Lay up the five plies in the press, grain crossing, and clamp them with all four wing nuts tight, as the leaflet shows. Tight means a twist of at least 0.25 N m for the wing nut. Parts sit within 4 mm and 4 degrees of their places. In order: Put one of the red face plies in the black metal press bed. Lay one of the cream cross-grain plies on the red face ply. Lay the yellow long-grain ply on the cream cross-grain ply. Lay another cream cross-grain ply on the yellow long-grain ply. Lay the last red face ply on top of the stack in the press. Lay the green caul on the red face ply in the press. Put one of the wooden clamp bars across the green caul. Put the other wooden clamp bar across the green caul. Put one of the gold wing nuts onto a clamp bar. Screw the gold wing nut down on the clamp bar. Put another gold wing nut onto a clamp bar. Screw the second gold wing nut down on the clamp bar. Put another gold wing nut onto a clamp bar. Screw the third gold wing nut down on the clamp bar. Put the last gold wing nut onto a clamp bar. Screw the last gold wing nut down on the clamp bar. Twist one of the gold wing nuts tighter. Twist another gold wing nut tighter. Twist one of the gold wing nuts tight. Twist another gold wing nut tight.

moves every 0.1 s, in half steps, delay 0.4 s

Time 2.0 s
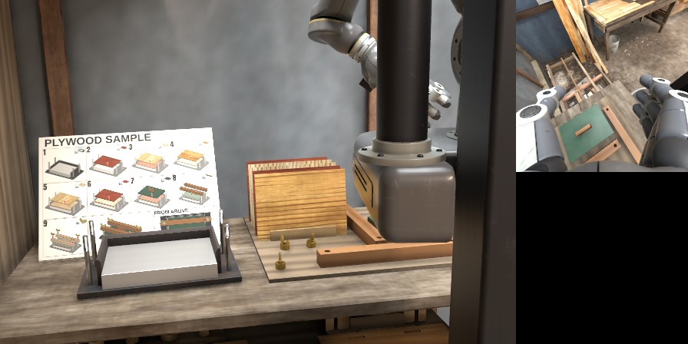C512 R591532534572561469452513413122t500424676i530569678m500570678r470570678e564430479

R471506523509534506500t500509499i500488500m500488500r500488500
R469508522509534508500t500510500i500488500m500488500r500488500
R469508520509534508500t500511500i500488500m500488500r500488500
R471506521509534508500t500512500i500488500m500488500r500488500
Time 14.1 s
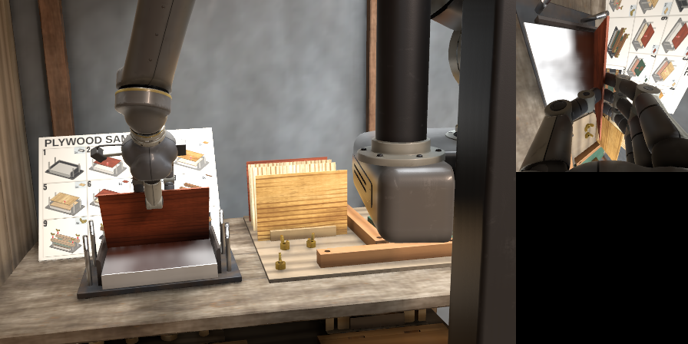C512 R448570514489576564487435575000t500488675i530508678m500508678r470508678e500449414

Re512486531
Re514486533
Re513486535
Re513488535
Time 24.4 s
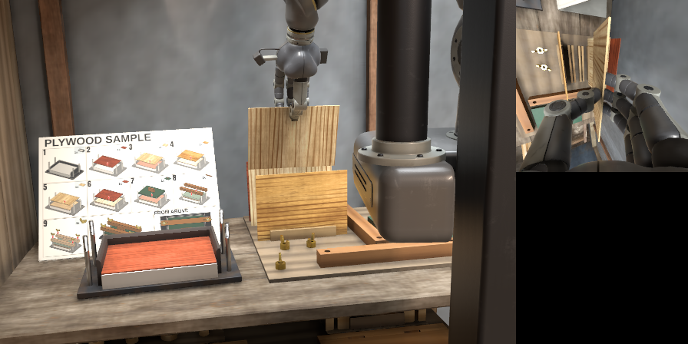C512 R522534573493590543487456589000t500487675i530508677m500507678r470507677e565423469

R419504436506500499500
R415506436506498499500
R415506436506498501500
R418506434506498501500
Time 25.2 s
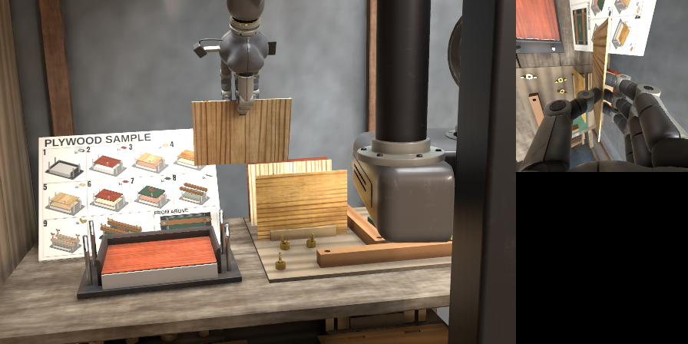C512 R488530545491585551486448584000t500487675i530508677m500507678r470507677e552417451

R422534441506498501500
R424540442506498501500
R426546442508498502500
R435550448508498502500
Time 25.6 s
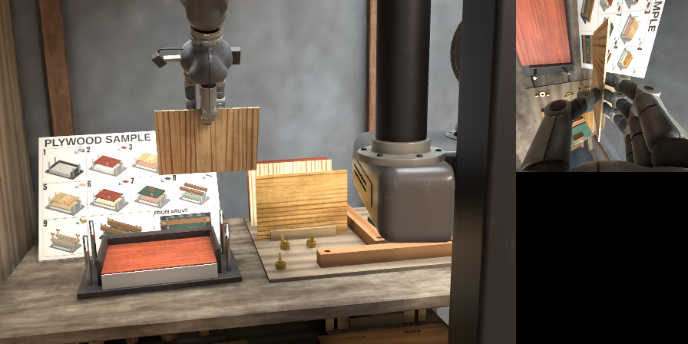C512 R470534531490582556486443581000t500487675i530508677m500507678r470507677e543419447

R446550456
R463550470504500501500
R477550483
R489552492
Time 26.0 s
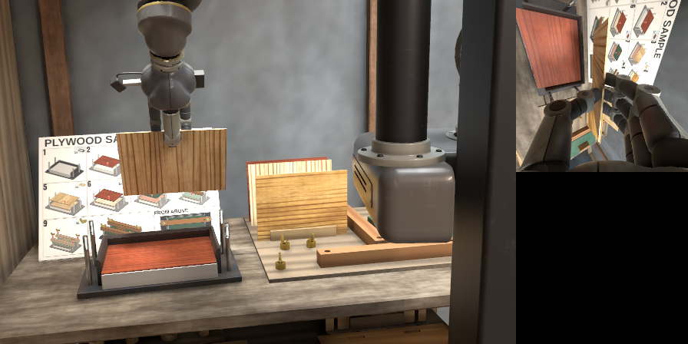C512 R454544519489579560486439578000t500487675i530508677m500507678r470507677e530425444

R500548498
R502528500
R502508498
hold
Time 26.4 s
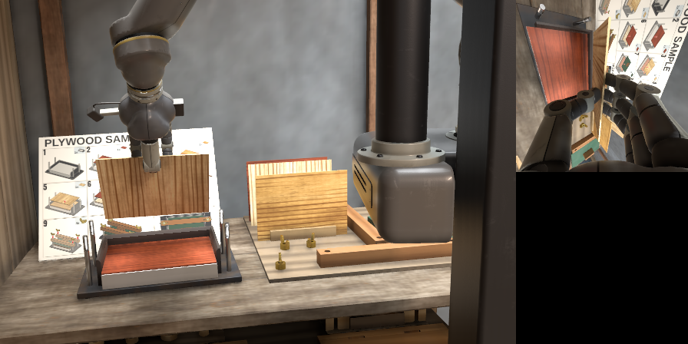C512 R448554514489578561486438577000t500487675i530508677m500507678r470507677e522431444

hold
R497514504506498501500
R497530504512498500500
R498534502510498500500
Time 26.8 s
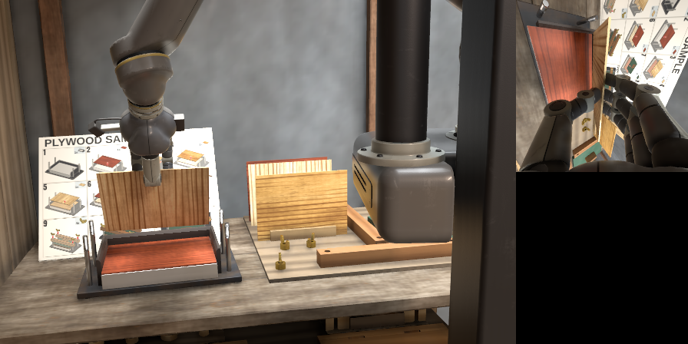C512 R448559514489578561486438577000t500487675i530508677m500507678r470507677e518434444

R500530500
R502526500
R502524500i500489496m500486494r500489495
R498514500
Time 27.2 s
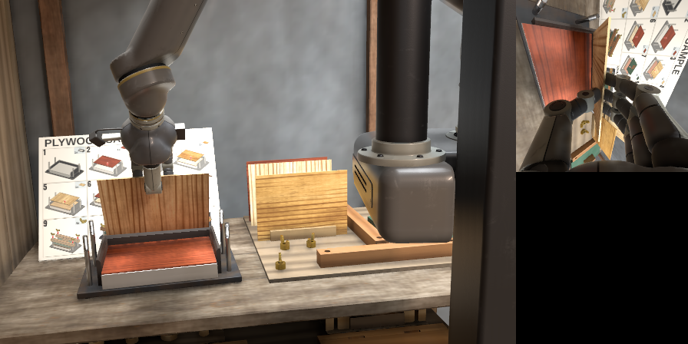C512 R448564515488575565485434574000t500487675i530508677m500507678r470507677e515436442

hold
R502500500
hold
Rt500518491i500492496m500490495r500492496
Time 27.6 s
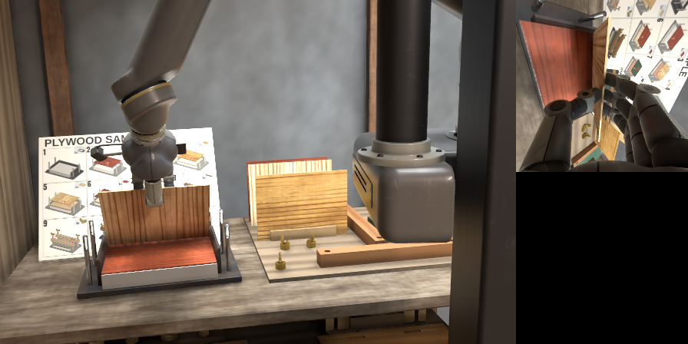C512 R447569515488574566485433573000t500487675i530508677m500507678r470507677e511440441

R501502496492502498500t500506498i500497499m500496499r500497499
R502508490486502499500t500499500i500501500m500501500r500501500
R503518484490502500500t500498500i500502500m500502500r500502500
R505530476t500497499i500504500m500503500r500503500
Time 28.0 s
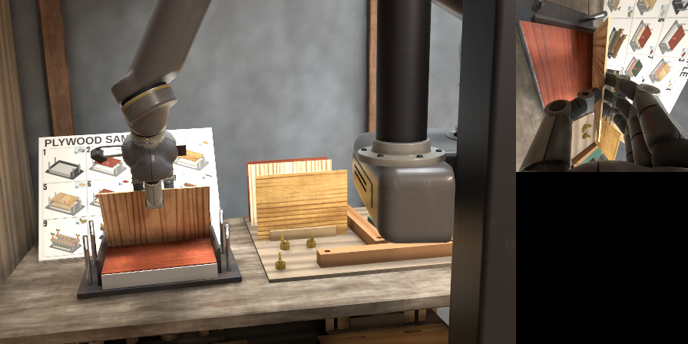C512 R448570515488574566485433573000t500487675i530508677m500507678r470507677e511440442

R504538470t500497499i500505500m500504500r500504500
R506542473t500487500i500513500m500515500r500514500
R507544475t500486500i500514500m500516500r500516500
R505546475t500489501i500512501r500513501
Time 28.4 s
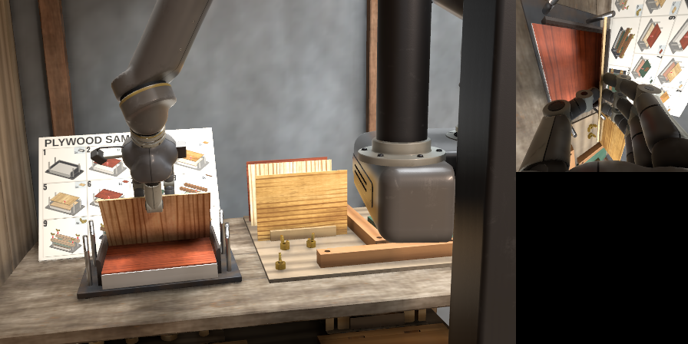C512 R448574511489579561486438578002t500484676i530510677m500509678r470509677e511441444

R502542478
R504542482
R504536489t500499500
R502530488
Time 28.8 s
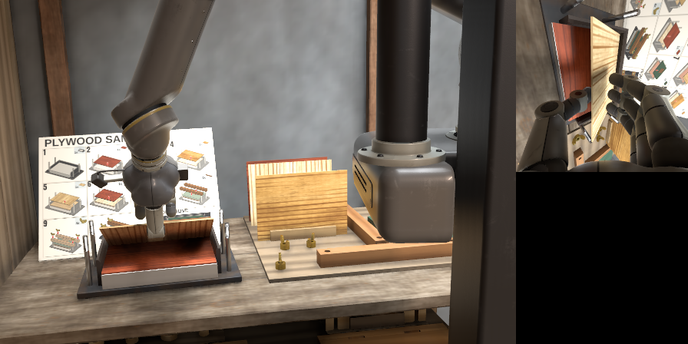C512 R449583505489579561486438577029t500472676i530524677m500524678r470524678e505446441

R504522478
R506514469
R505510475
R503512486
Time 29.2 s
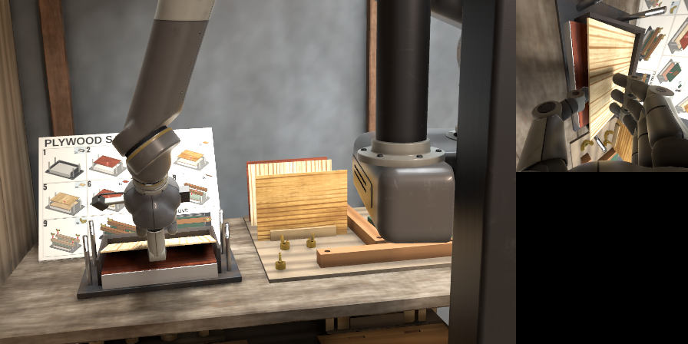C512 R450592502489579561486438577033t500470676i530526678m500526678r470526678e501451439

R500514498t500501500
R500512502
R499506504
R499500506t500501500
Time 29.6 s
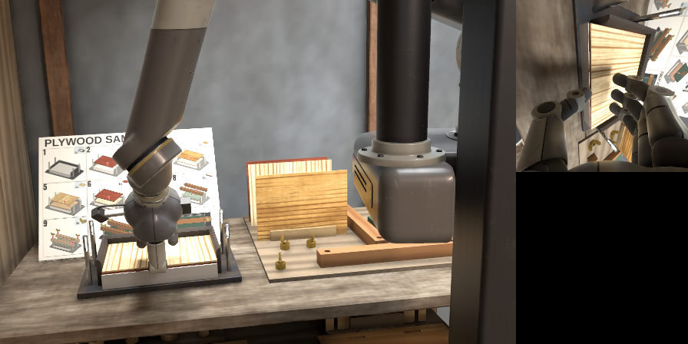C512 R451595497489579561486438577033t500470676i530526678m500526678r470526678e500452436

hold
hold
hold
hold
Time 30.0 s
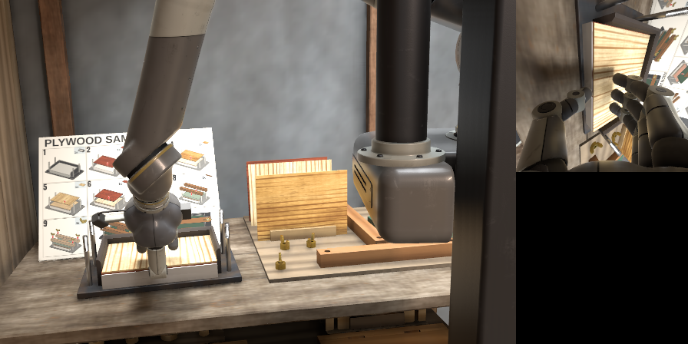C512 R451596498489579561486438577032t500471676i530526678m500526678r470526678e499454437

hold
R502500498
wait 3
R504474499t500505500i500495500m500495500r500495500
R512448500
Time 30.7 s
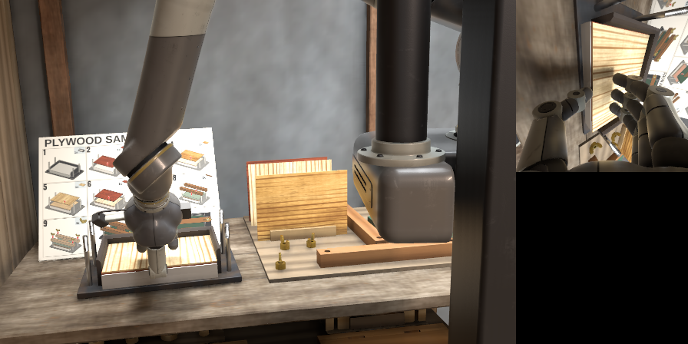C512 R451596498489579561486438577032t500471676i530526678m500526678r470526678e499454437

R533444519496500499500t500505500i500495500r500494500
R555456542494500499500t500505500i500495500m500495500r500495500
R568462557492502498500t500501500i500499500m500500501r500499500
R573462560492502498500t500507498i500496499m500497499r500496499
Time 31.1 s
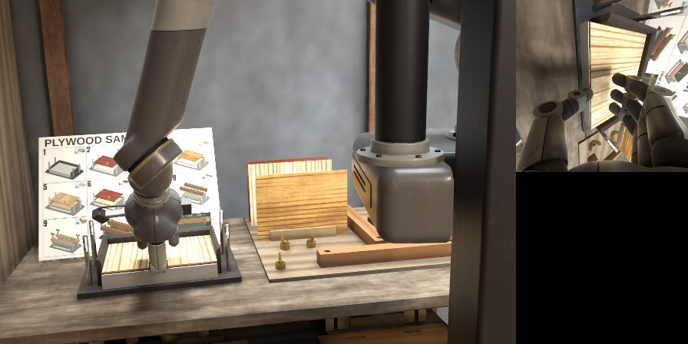C512 R451592498489579561486438577028t500473676i530524678m500524678r470524678e500452437

R575462562492502498500t500502500i500498500m500498500r500499500
R577464565492502498500t500505499i500497499m500497499r500497499
R577464565492502498500t500509497i500494498m500494498r500494498
R575462562492500498500t500499501i500501500m500499500r500501500
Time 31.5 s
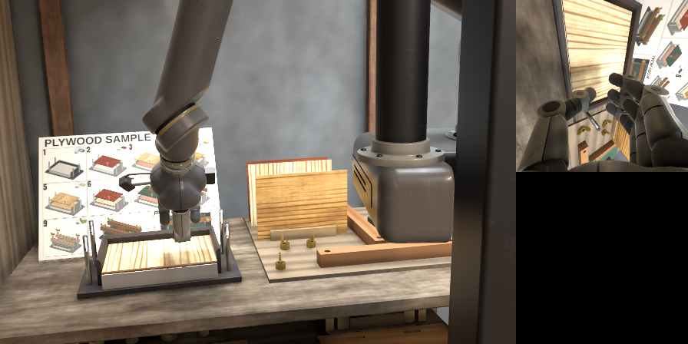C512 R465581509490582557486442580019t500478675i530520678m500520678r470519678e513439443

R575462562492500498500i500502501m500501501r500502501
R575462562492502498500
R575464562492502498500
R575464562492502498500e572480535
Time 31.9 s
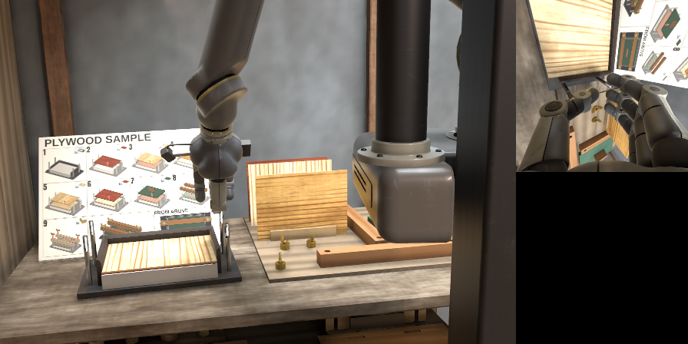C512 R482573523491585552486447584008t500484674i530515677m500516677r470515677e526430451

R575462564492502498500e567482530
R575462564492502498500e566486528
R575462562492500498500e564490525
R573468560492500500500e557494522
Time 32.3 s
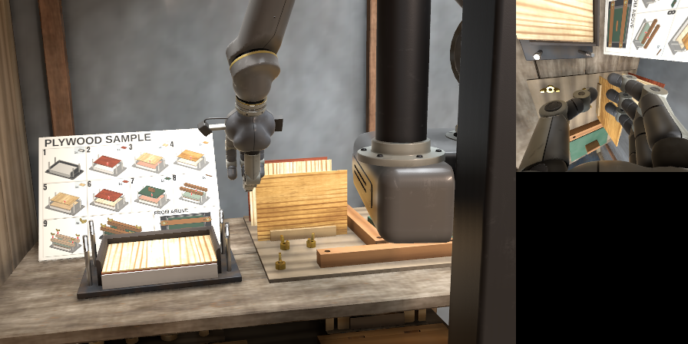C512 R499565537493588547486452587014t500480676i530518678m500518678r470518678e541425459

R560484545494500501500
R547504528496500499500
R526510513
R507504504
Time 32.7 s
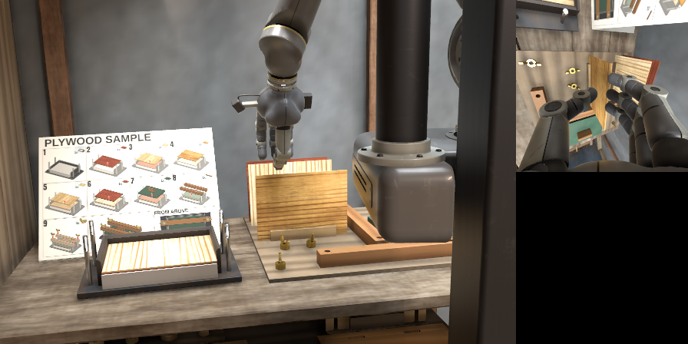C512 R515557551494590542487457590015t500480676i530518678m500518678r470518678e555422464

hold
hold
R510518512
R520534522
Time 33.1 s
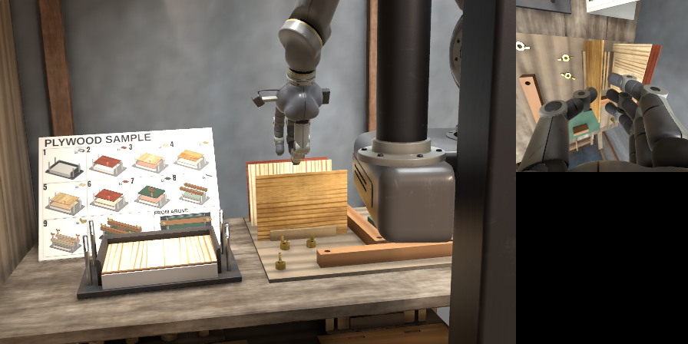C512 R521558555494591540487459590015t500480676i530518678m500518678r470518678e559423467

R521540525
R514534519
R508528510
R504522503
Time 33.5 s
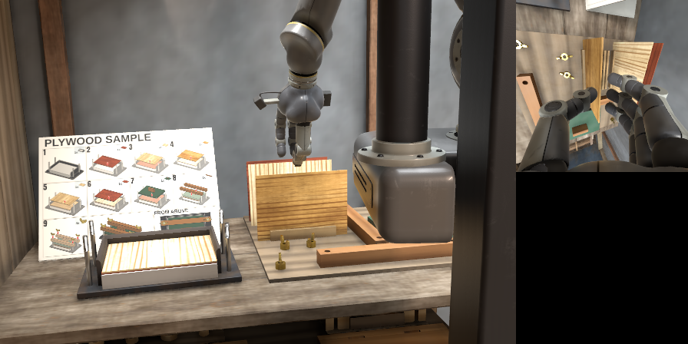C512 R523562557494591540487459590015t500480676i530518678m500518678r470518678e558425471

R502522500
R500522500
R500522498
R500518500
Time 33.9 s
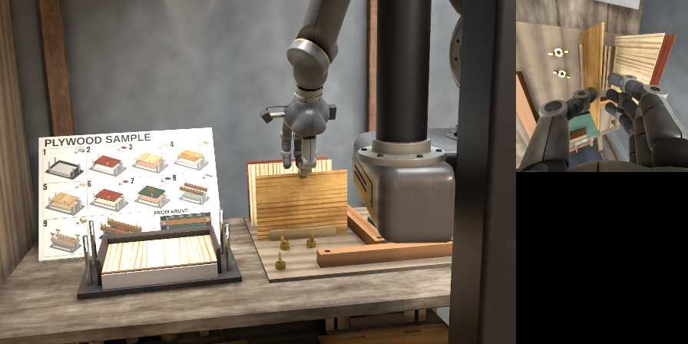C512 R526568560494591540487459590015t500480676i530518678m500518678r470518678e557429475

R500510500
hold
hold
Rt500504500i500496500m500496500r500496500
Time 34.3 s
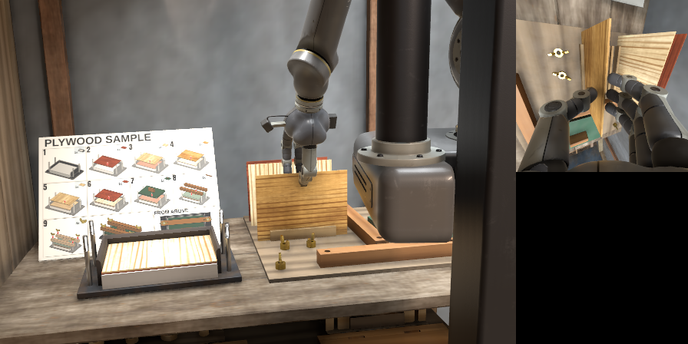C512 R526573560494591540487459590015t500480676i530518678m500518678r470518678e554431477

Rt500505500i500495500m500495500r500495500
Rt500505500i500495500m500495500r500495500
Rt500505500i500495500m500495500r500495500
Rt500505500i500495500m500495500r500495500
Rt500505500i500495500m500495500r500495500
Rt500504498i500498499m500498499r500498499
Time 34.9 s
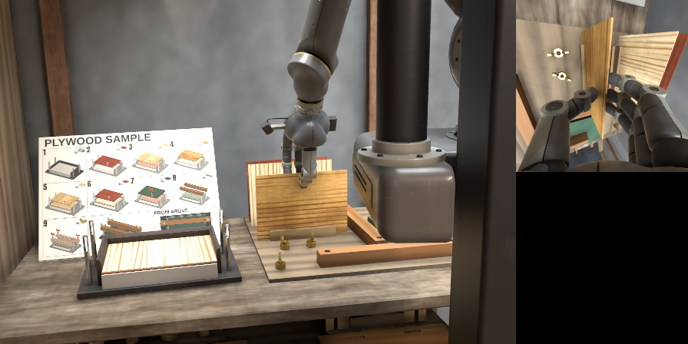C512 R526573560494591541487459590008t500483676i530515678m500514678r470514678e553432477

Rt500514493i500494496m500493496r500493496
Rt500522488i500489494m500489494r500488494
Rt500525486i500487494m500487494r500487494
Rt500524487
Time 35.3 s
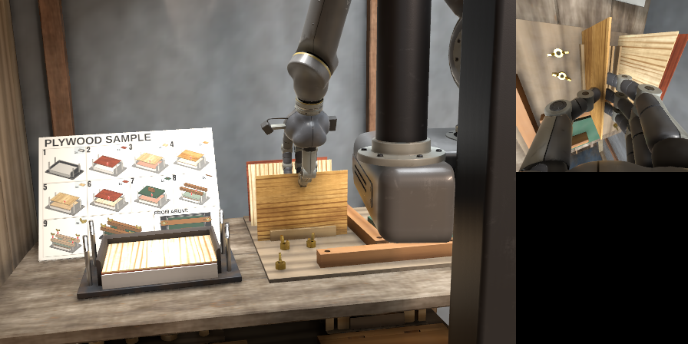C512 R526573560494591541487459590001t500486677i530510679m500510679r470510679e553431477

hold
hold
R502472488
R503440476
R504420468
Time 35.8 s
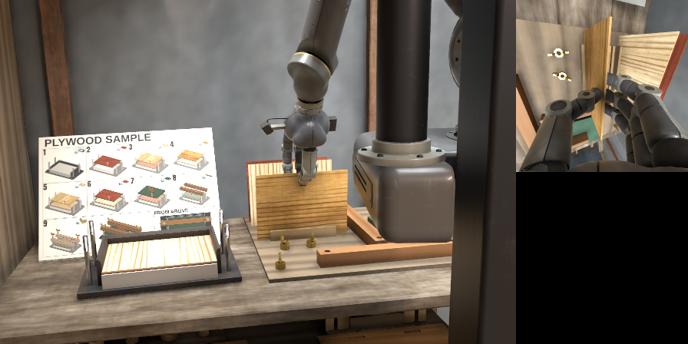C512 R526573560494591540487459590000t500489675i530509677m500509677r470509678e553432477

R505412466
R505408466502500500500
R503404464
R500406461502500498500
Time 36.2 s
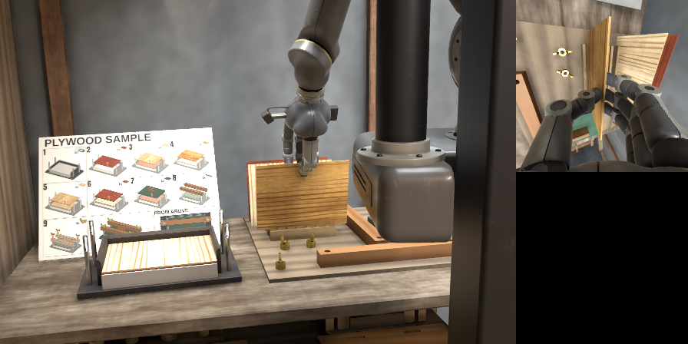C512 R526562556494591541487459590000t500488675i530509677m500509677r470509677e558425470

R493414464502500498500
R475436464502500500500
R458458465504500501500
R436482464504498501500
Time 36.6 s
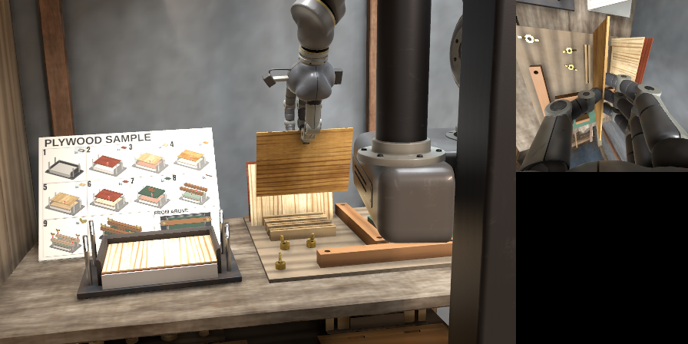C512 R527544549494590543487457589000t500488675i530509677m500509677r470509677e565417457

R419502465506498501500
R409516465506500499500
R403522464508498500500
R403522466508498502500
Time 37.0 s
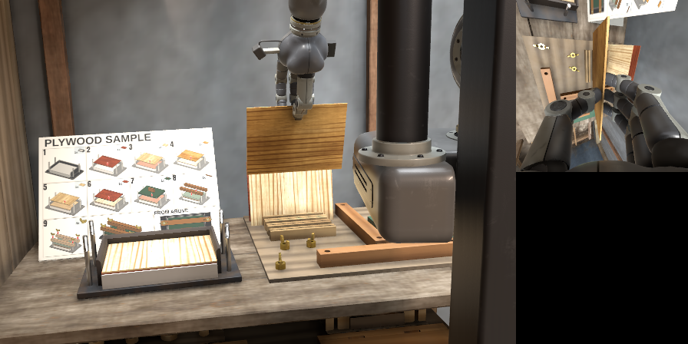C512 R518532540493589546487454588000t500488675i530509677m500509677r470509677e567411443

R403522464507498504500
R405522464508498502500
R403522464508498502500
R403522464508498502500
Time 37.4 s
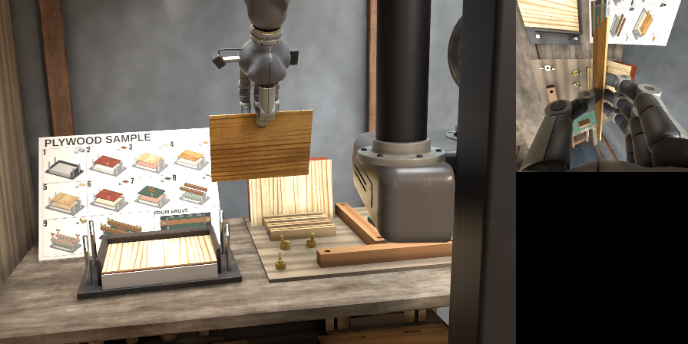C512 R497536532492586550486449585000t500488675i530509677m500509677r470509677e558414445

R405522464508498502500
R405522464508498502500
R405522466508498502500
R415526468507498504500
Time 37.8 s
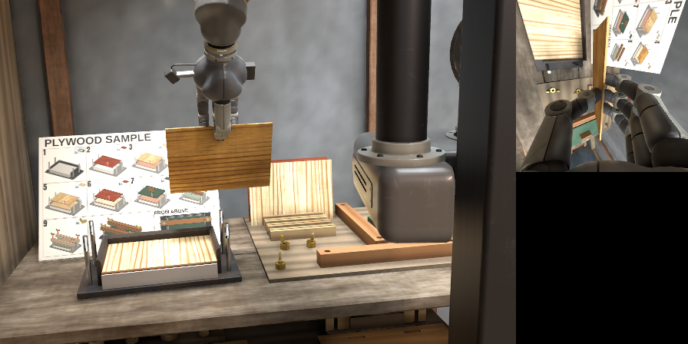C512 R476541524491583555486444582000t500488675i530509677m500509677r470509677e545418446

R430530473505498503500
R453536482504500501500
R473542490504500501500
R489548496
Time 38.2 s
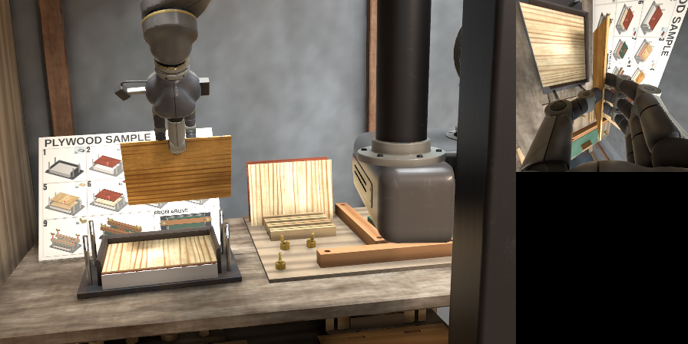C512 R455546517490580559486440578000t500488675i530509677m500509677r470509677e531425446

R496546497e477522512
R502528500
hold
hold
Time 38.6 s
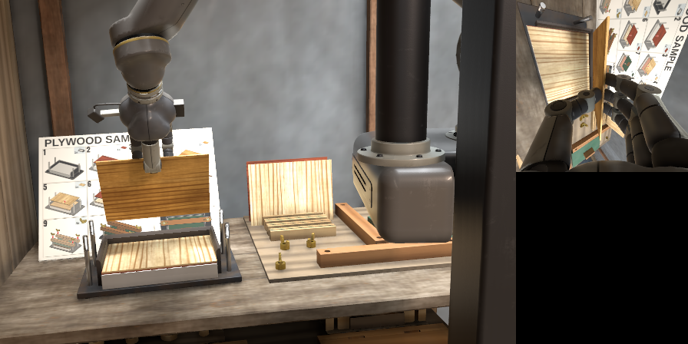C512 R448556514489578561486438577000t500488675i530509677m500509677r470509677e521432446

hold
R500514500506498501500
R500528500510498502500
R498530498510500502500i500489496
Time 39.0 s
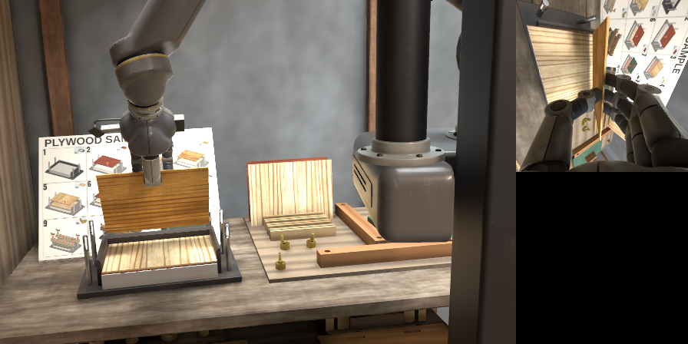C512 R448559514489578561486438577000t500488675i530509677m500509677r470509677e520434448

R500524498
R502524500
R502522500
hold
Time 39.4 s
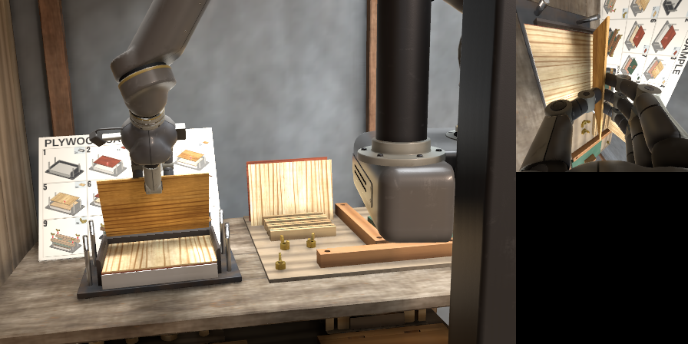C512 R448564514488575565486434574000t500488675i530509677m500509677r470509677e516437446

R500502500
hold
hold
R500504498492500498500t500512495i500494498m500494498r500494498
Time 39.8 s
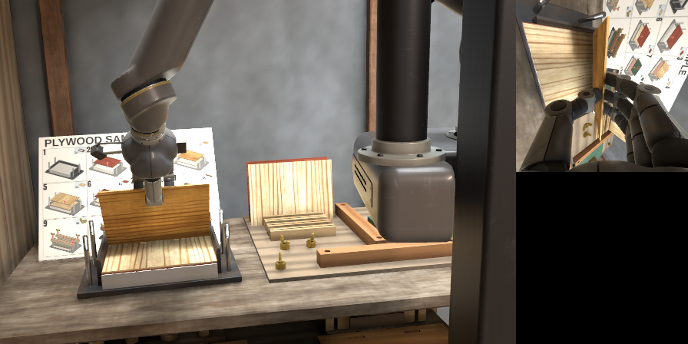C512 R448568514488574566486433573000t500488675i530509677m500509677r470509677e513439446

R502510492486500497500t500499500i500499500m500499500r500499500
R503520486490500500500t500499500i500501500m500502500r500502500
R504530478t500498500i500503500m500503500r500503500
R504538470498500500500t500498499i500505500m500504500r500504500
